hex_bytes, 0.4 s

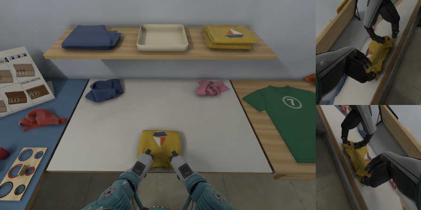R 75 605 194, 0 93 38, -47 -33 82, 25, tips 15 27 125, 21 67 126, 4 67 126. L -48 605 200, 0 93 37, -47 33 -82, 25, tips 15 -27 124, 21 -66 125, 4 -67 125. Base. Head 0 50. Camera 644, 0 76 65, 100 0 0

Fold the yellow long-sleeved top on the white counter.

8397957B9800800800BD680080080080080080080080080083B86A7AF800800800BE4800800800800800800800800800800800800800800
